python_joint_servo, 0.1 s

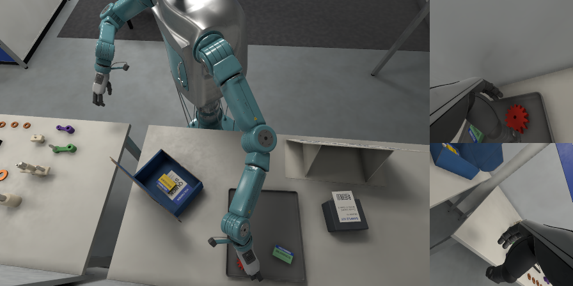R joints 58 38 -68 119 31 -73 29, 474 -101 957, 20 -16 -97, 76 65 5, 52, tips 15 13 124, 22 80 125, 4 80 126. L joints -3 62 18 58 28 -63 64, 284 804 879, 0 2 -100, -1 -100 -2, 79, tips 15 -1 125, 21 -94 126, 4 -95 125. Torso joints 353. Base. Camera 332 747 1791, -19 -40 -90, -86 51 -5
right.servo_j([1.005, 0.666, -1.188, 2.082, 0.545, -1.277, 0.510])
right.gripper.move(0.052)
right.move_thumb(0.015, 0.013, 0.124)
right.move_index(0.022, 0.080, 0.125)
right.move_middle(0.004, 0.080, 0.126)
left.servo_j([-0.047, 1.090, 0.319, 1.018, 0.490, -1.091, 1.114])
left.gripper.move(0.079)
left.move_thumb(0.015, -0.001, 0.125)
left.move_index(0.021, -0.094, 0.126)
left.move_middle(0.004, -0.095, 0.125)
torso.move(0.353)
base.move(0.000, 0.000, 0.000)

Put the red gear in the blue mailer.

right.servo_j([1.005, 0.667, -1.188, 2.082, 0.546, -1.276, 0.510])
right.move_thumb(0.015, 0.014, 0.124)
right.move_index(0.022, 0.081, 0.125)
right.move_middle(0.004, 0.080, 0.125)
left.servo_j([0.097, 1.069, 0.230, 0.944, 0.402, -1.173, 1.238])
left.gripper.move(0.073)
left.move_thumb(0.015, 0.001, 0.125)
left.move_index(0.021, -0.095, 0.126)
left.move_middle(0.003, -0.095, 0.125)
